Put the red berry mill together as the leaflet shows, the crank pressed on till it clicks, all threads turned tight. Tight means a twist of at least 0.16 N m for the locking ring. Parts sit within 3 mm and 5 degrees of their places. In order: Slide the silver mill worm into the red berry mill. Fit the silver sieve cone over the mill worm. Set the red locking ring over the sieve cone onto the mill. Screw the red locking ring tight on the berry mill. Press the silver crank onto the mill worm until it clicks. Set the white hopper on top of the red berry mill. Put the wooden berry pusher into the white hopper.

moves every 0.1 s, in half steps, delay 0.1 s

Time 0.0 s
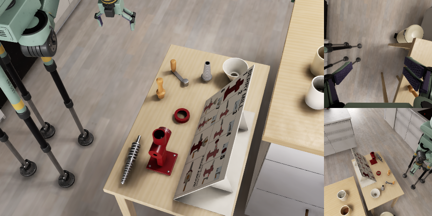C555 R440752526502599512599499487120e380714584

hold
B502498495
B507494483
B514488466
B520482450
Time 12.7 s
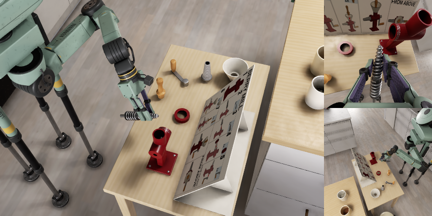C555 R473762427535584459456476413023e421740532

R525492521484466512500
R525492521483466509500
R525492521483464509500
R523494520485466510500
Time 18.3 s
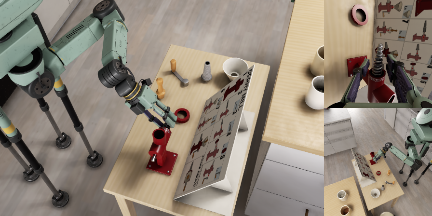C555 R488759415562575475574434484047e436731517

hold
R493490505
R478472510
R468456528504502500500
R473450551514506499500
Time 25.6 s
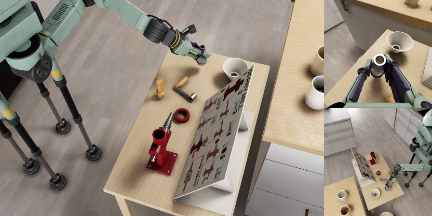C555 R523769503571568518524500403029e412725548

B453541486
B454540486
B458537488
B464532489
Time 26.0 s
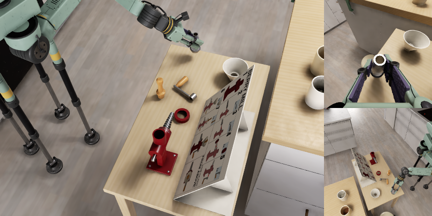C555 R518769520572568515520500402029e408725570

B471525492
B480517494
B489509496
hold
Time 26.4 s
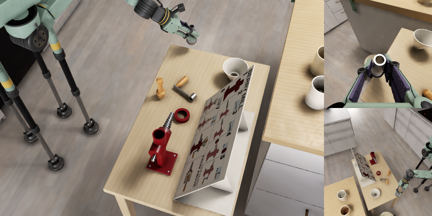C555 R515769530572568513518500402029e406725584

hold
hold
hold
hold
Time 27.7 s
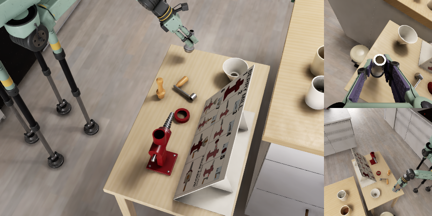C555 R513766518560579488513476404029e409729584

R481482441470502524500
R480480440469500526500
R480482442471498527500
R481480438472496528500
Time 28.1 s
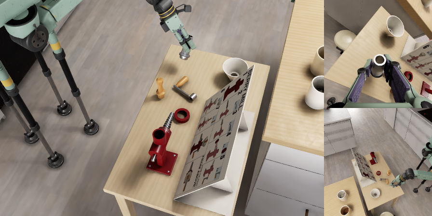C555 R510763506546583470518458411029e414732581

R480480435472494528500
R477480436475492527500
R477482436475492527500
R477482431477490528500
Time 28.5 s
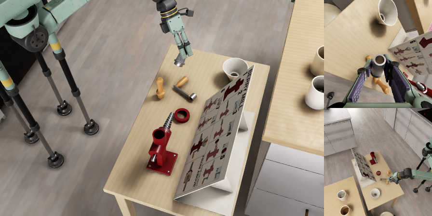C555 R506759493532584455530446421029e420733575

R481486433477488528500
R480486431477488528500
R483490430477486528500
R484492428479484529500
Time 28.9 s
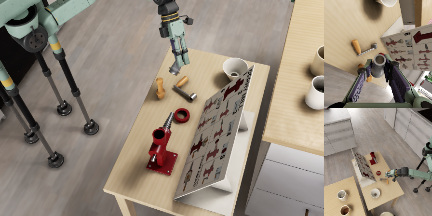C555 R502755479519580443547442434029e425735570

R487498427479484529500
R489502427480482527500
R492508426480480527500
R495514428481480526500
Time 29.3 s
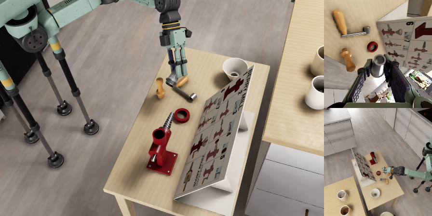C555 R499755464511574433566444449029e430737564

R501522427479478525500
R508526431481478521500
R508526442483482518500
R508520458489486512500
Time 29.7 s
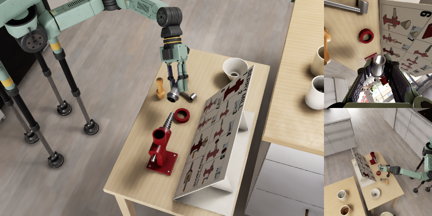C555 R499759449509566425581451468029e434742558

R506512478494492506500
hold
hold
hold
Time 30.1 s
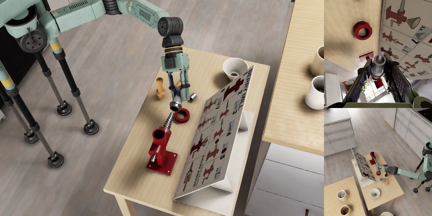C555 R501762443510562422586455476029e435744556

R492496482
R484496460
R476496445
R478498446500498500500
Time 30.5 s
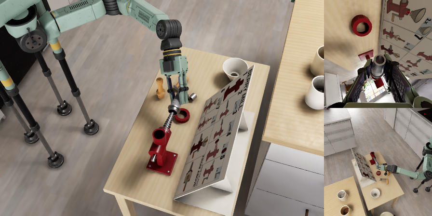C555 R499761438510562422586455475029e436744554

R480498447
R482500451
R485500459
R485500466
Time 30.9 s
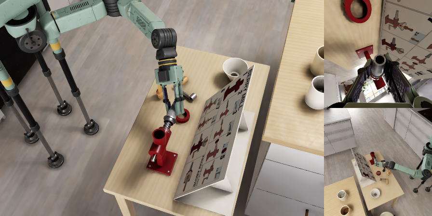C555 R495761427511562422586455476029e438741549

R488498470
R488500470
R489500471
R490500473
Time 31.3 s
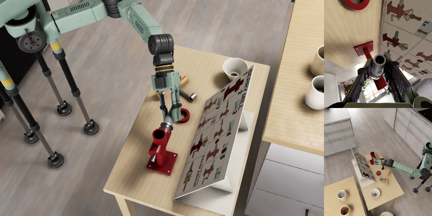C555 R492761421511562422586455476029e440739545

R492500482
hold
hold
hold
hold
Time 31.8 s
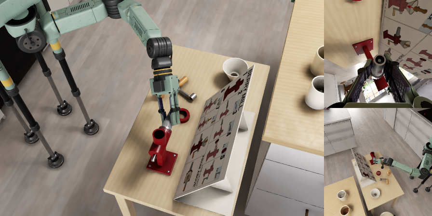C555 R491761418511562422586455476029e440738543

R500498500500502500525
hold
hold
R500502500
hold
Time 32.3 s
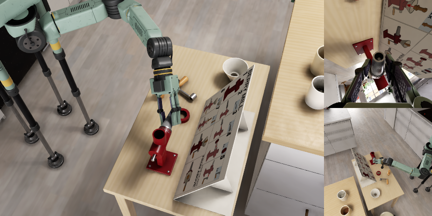C555 R491761418511562422586455475042e440738543

hold
R498492511
R496478528
R497464549504498500500e486482531
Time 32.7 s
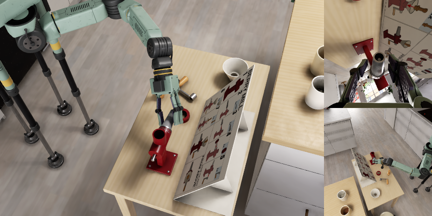C555 R491761419510562422586455475054e440738543

R500460560514498499500e484464528
R504468560523498500500e488450514
R509486544531496499500e493442492
R514502531536496502508
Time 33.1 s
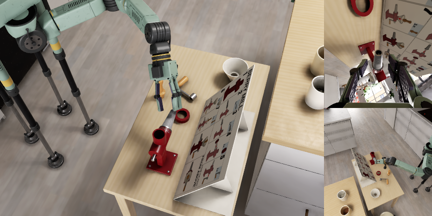C555 R491754430512568428586457473054e437732549

R515512525537494503500
R517518522537494503516
R521524519537492503500
R520532516536492505511
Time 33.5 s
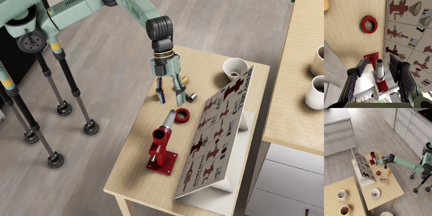C555 R494755435513584448588466466066e438721542

R520538514535492507500
R520542514534492508507
R520546514534492508500
R519548515533492510500
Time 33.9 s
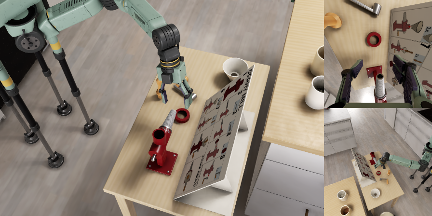C555 R498763439510595471591480465080e439716529

R516550516532492512500
R513546514528492512500
R509538512523494509500
R507524508516496505500
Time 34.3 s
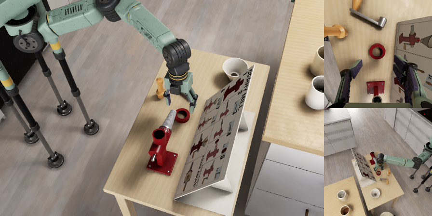C555 R501772442502600493594495467080e442718515

R502512504
hold
hold
hold
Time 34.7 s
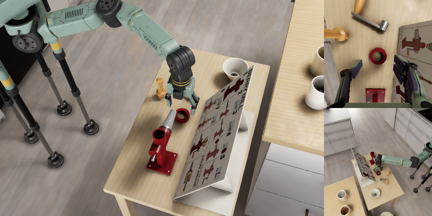C555 R502776443500600500595500468080e442720511

R500520500
R500540500
R500552500
R501548498
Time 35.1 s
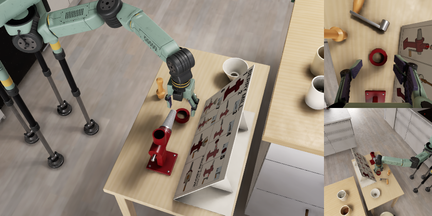C555 R502780443500600500595500468080e443721511

R500542500
R500534500
R500520500
R500508500
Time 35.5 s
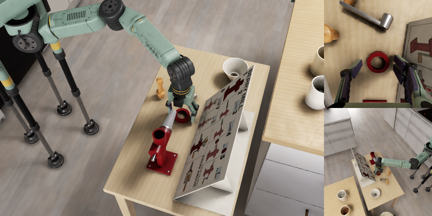C555 R502788443500600500595500468080e444725512

hold
R500500500500500500470
hold
hold
